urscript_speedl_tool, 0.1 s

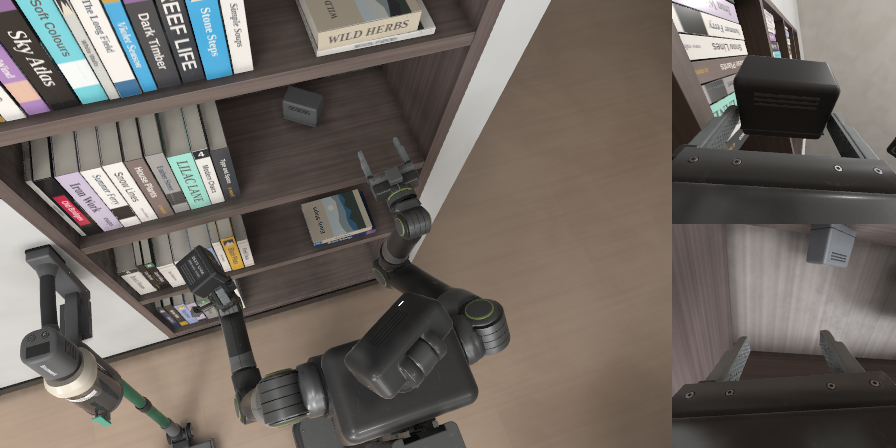R 155 1029 678, -35 -1 94, -92 19 -34, 82. L -272 1261 428, -11 -98 15, 56 -18 -81, 104. Camera 2300, 4 91 42, 100 -5 0

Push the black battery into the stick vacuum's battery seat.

speedl(in_tool([0.000, 0.000, 0.000, 0.00, 0.00, 0.00]), a=5) # right
rq_move(65) # right
speedl(in_tool([0.244, -0.064, -0.082, 0.32, 1.04, -0.18]), a=5) # left
rq_move(42) # left
